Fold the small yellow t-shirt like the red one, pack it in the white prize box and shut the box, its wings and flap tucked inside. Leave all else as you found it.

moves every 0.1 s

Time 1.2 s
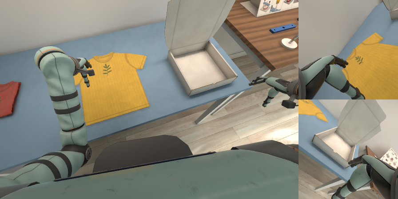C563 R613610316500600500484500599081t513490603i518589604m503590605e621580222 L436608337500600500516500401081t513510603i518411604m503410605e441612259 E491560

R499498499 L499499499
E509497
E533491
E565482
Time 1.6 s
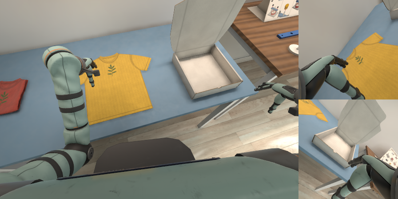C562 R619610307500600500492500600081t513490603i518589604m503590605e620580212 L444608341500600500508500400081t513510603i518411604m503410605e443612263 E495559

E598473
E622466
E633463
E629464
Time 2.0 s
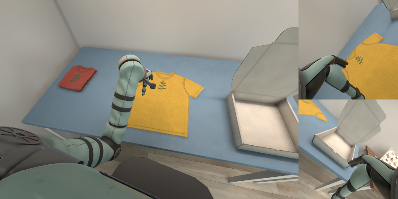C553 R639613236500600500542500591081t513490603i518589604m503590605e594583153 L505611352500600500458500409081t513510603i518411604m503410605e465615284 E525551

E610469
E580478
hold
hold
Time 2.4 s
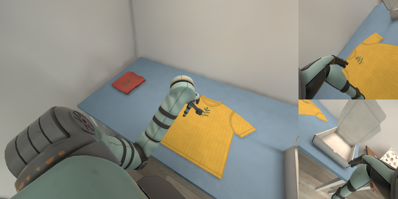C547 R633615188500600500570500572081t513490603i518589604m503590605e563585125 L545613342500600500430500428081t513510603i518411604m503410605e485617292 E544545

hold
hold
hold
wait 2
B501497500
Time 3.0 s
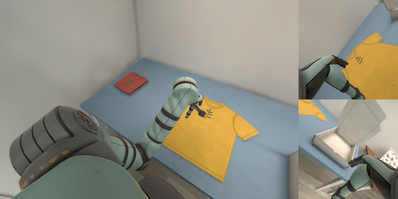C547 R633615186500600500571500571081t513490603i518589604m503590605e562585124 L546613341500600500429500429081t513510603i518411604m503410605e485617292 E545545

B504487500
B509473500
B513461500
B515455500
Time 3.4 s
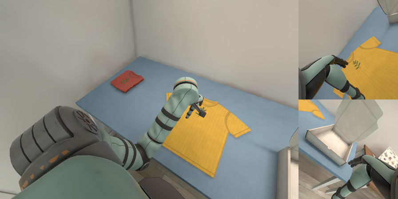C547 R634614185500600500571500571081t513490603i518589604m503590605e565585122 L547613340500600500429500429081t513510603i518411604m503410605e488617290 E545545

B514458500
B511467500
B505483500
hold
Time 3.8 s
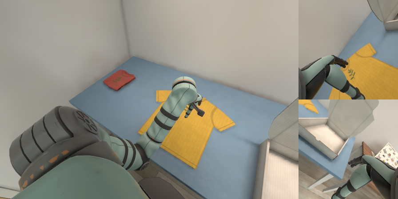C547 R631616187499600500570501571081t513490603i518589604m503590605e558585125 L544613342499600501429500429081t513510603i518411604m503410605e481617294 E545545

hold
hold
hold
hold
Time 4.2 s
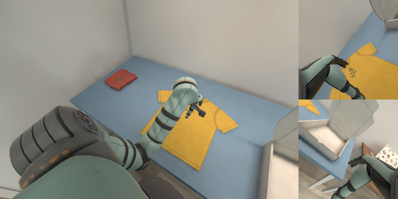C547 R633615186500600500571500571081t513490603i518589604m503590605e563585123 L547613341500600500429500429081t513510603i518411604m503410605e486617291 E545545

hold
hold
hold
hold
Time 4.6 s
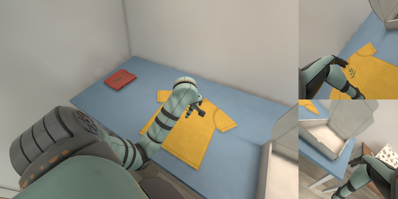C547 R633615186500600500571500571081t513490603i518589604m503590605e562585124 L546613341500600500429500429081t513510603i518411604m503410605e485617292 E545545

hold
R500503499e502491494 L500502499e493504510
R500511499e506482487 L501510499e482510525
R499518501e507482487 L500519501e476516535
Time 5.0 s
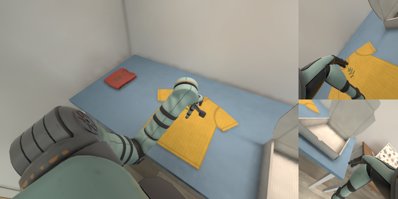C547 R632616185499600500571500571081t513490603i518589604m503590605e562578121 L545614340499600501429500429081t513510603i518411604m503410605e480616296 E545545

R498522501500500500500e507487491 L498524502499500500500e474517538
R499522501e506492494 L498525501e482518527
R499520501e506495497 L499521500e494520512
R499515499e504495498 L499513500e503522504
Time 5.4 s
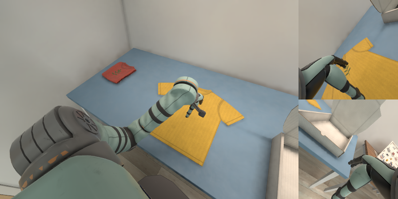C549 R629616182499600500571501571081t513490603i518589604m503590605e563563114 L542614337499600500430499429081t513510603i518411604m503410605e470613304 E545545

Re503492498 L499504499e507516501
Le504507500
hold
hold
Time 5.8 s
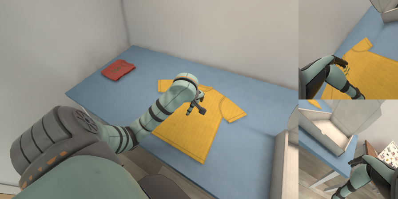C549 R628613182499600500570500571081t513490603i518589604m503590605e562558113 L541611336499600500430499429081t513510603i518411604m503410605e471615303 E545545

hold
hold
E488501
E462505
